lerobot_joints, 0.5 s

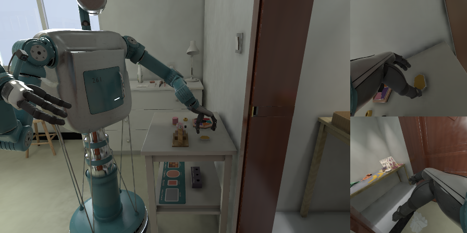R joints 8 23 44 137 58 -87 54, 424 -366 330, 54 66 -53, 80 -60 6, 96, tips 15 -12 123, 21 106 124, 4 106 125. L joints 50 37 -65 96 17 -98 106, 512 274 53, 3 1 -100, -57 -82 -3, 71, tips 15 -3 125, 24 -89 125, 7 -90 125. Torso joints 332. Base. Camera 917 -629 485, -51 79 -34, 84 54 -2
{"right_j1.pos": 7.9, "right_j2.pos": 22.8, "right_j3.pos": 43.9, "right_j4.pos": 137.4, "right_j5.pos": 57.7, "right_j6.pos": -86.6, "right_j7.pos": 53.6, "right_grip.pos": 100, "right_thumb_x.pos": 15.0, "right_thumb_y.pos": -12.0, "right_thumb_z.pos": 123.1, "right_index_x.pos": 21.2, "right_index_y.pos": 105.6, "right_index_z.pos": 124.3, "right_middle_x.pos": 4.0, "right_middle_y.pos": 106.3, "right_middle_z.pos": 125.3, "left_j1.pos": 49.9, "left_j2.pos": 36.8, "left_j3.pos": -65.3, "left_j4.pos": 96.2, "left_j5.pos": 16.9, "left_j6.pos": -97.8, "left_j7.pos": 105.7, "left_grip.pos": 74, "left_thumb_x.pos": 15.3, "left_thumb_y.pos": -3.2, "left_thumb_z.pos": 124.6, "left_index_x.pos": 23.5, "left_index_y.pos": -89.3, "left_index_z.pos": 125.3, "left_middle_x.pos": 6.7, "left_middle_y.pos": -90.0, "left_middle_z.pos": 125.4, "t1.pos": 331.9, "forward.pos": 0.0, "left.pos": 0.0, "turn_left.pos": 0.0}

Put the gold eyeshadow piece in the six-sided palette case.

{"right_j1.pos": 7.9, "right_j2.pos": 22.8, "right_j3.pos": 43.9, "right_j4.pos": 137.4, "right_j5.pos": 57.8, "right_j6.pos": -86.6, "right_j7.pos": 53.5, "right_grip.pos": 100, "right_thumb_x.pos": 15.0, "right_thumb_y.pos": -12.0, "right_thumb_z.pos": 123.1, "right_index_x.pos": 21.2, "right_index_y.pos": 105.6, "right_index_z.pos": 124.3, "right_middle_x.pos": 4.0, "right_middle_y.pos": 106.3, "right_middle_z.pos": 125.3, "left_j1.pos": 50.1, "left_j2.pos": 34.6, "left_j3.pos": -65.0, "left_j4.pos": 92.8, "left_j5.pos": 17.8, "left_j6.pos": -97.6, "left_j7.pos": 105.1, "left_grip.pos": 75, "left_thumb_x.pos": 15.0, "left_thumb_y.pos": -3.2, "left_thumb_z.pos": 124.6, "left_index_x.pos": 23.5, "left_index_y.pos": -89.5, "left_index_z.pos": 125.3, "left_middle_x.pos": 6.6, "left_middle_y.pos": -90.2, "left_middle_z.pos": 125.4, "t1.pos": 331.9, "forward.pos": 0.0, "left.pos": 0.0, "turn_left.pos": 0.0}
